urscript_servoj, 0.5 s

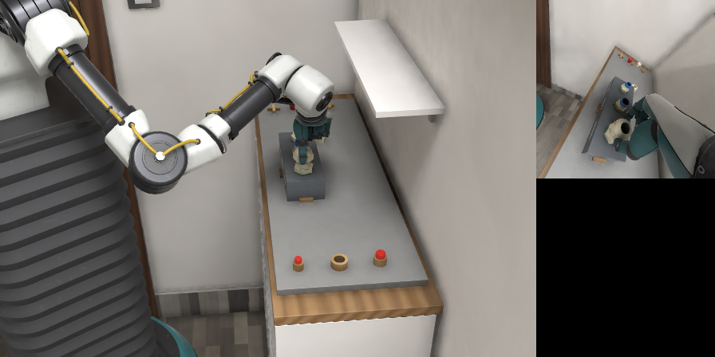R joints 14 44 99 70 -82 -38, 459 -364 112, -2 2 -100, 67 74 0, 20, tips 16 22 124, 15 70 125, 7 45 63, -10 43 56, -22 41 51. Torso joints 440. Base. Camera -264 -1285 796, 47 70 -54, 81 -58 -3
servoj([0.2389, 0.7609, 1.7339, 1.2206, -1.4340, -0.6567])
rq_move(201)
set_thumb([0.016, 0.022, 0.124])
set_index([0.015, 0.070, 0.125])
set_middle([0.007, 0.045, 0.063])
set_ring([-0.010, 0.043, 0.056])
set_little([-0.022, 0.041, 0.051])
set_torso([0.440])
set_base([0.000, 0.000, 0.0000])

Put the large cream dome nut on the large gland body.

servoj([0.2057, 0.7488, 1.7388, 1.1884, -1.3863, -0.6855])
rq_move(240)
set_thumb([0.018, 0.042, 0.119])
set_index([0.018, 0.050, 0.119])
set_little([-0.021, 0.041, 0.050])
